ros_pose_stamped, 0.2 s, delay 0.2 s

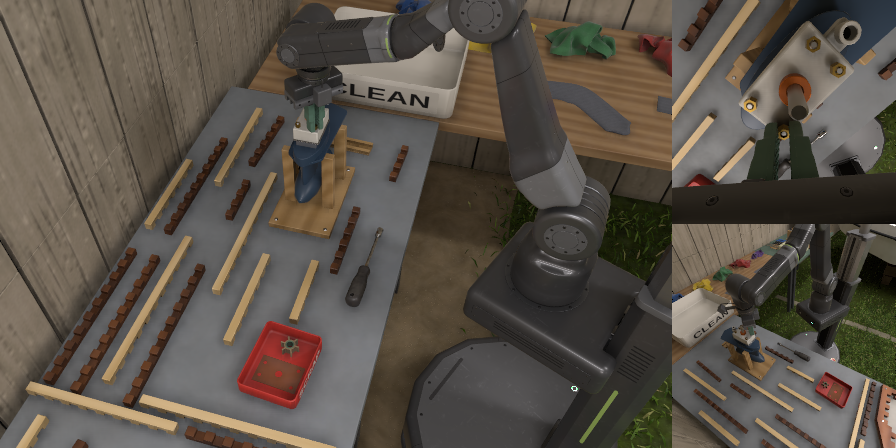R 601 83 263, -1 0 -100, -32 -95 0, 9. Base. Camera -104 866 1115, 43 -52 -74, -77 -64 0
pose: {position: {x: 0.6012, y: 0.0830, z: 0.2629}, orientation: {x: -0.987, y: 0.163, z: 0.003, w: 0.001}}
gripper: {position: 0.0091}
base: {forward: 0.0000, left: 0.0000, turn_left: 0.000}

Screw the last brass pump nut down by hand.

pose: {position: {x: 0.6022, y: 0.0824, z: 0.2630}, orientation: {x: -0.807, y: 0.590, z: 0.002, w: -0.001}}
gripper: {position: 0.0001}
